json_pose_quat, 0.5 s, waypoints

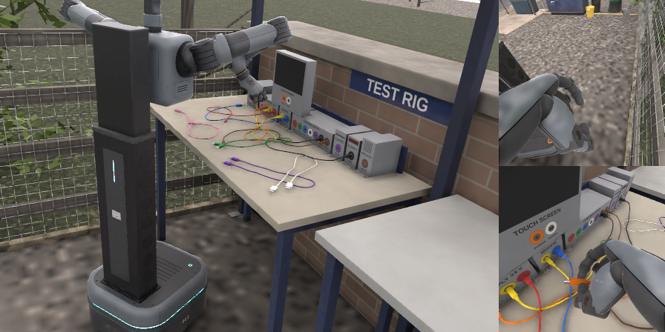R 540 -183 970, 48 11 -87, -16 -96 -21, 0, tips 16 34 107, 25 54 109, 6 45 63, -14 43 56. L 281 438 991, 5 47 -88, 97 18 15, 18, tips 17 -22 108, 26 -71 109, 6 -44 74, -13 -41 66. Base. Camera -1252 -1207 1568, 79 46 -41, 53 -85 7
{"right": {"position": [0.540, -0.183, 0.970], "rotation": [0.085, -0.962, 0.102, -0.239], "gripper": 0.000, "thumb": [0.016, 0.034, 0.107], "index": [0.025, 0.054, 0.109], "middle": [0.006, 0.045, 0.063], "ring": [-0.014, 0.043, 0.056]}, "left": {"position": [0.281, 0.438, 0.991], "rotation": [0.131, -0.606, -0.757, -0.206], "gripper": 0.018, "thumb": [0.017, -0.022, 0.108], "index": [0.026, -0.071, 0.109], "middle": [0.006, -0.044, 0.074], "ring": [-0.013, -0.041, 0.066]}, "base": [0.000, 0.000, 0.000]}

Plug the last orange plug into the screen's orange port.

{"right": {"position": [0.580, -0.217, 0.974], "rotation": [0.012, -0.899, 0.352, -0.259], "thumb": [0.019, 0.046, 0.102], "index": [0.024, 0.042, 0.102], "middle": [0.006, 0.045, 0.064]}, "left": {"position": [0.281, 0.438, 0.992]}}
